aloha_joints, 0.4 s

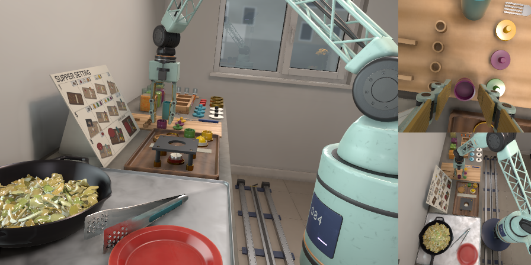R joints 57 47 93 0 40 47, 494 -702 56, 0 0 -100, -97 24 0, 58. Torso joints 145. Base. Camera 596 599 385, -20 -94 -28, -98 18 9
[0.987, 0.827, 1.627, 0.001, 0.690, 0.823, 0.33, 0.145, 0.000, 0.000, 0.000]

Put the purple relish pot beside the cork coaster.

[0.986, 0.831, 1.629, 0.001, 0.682, 0.823, 0.33, 0.145, 0.000, 0.000, 0.000]
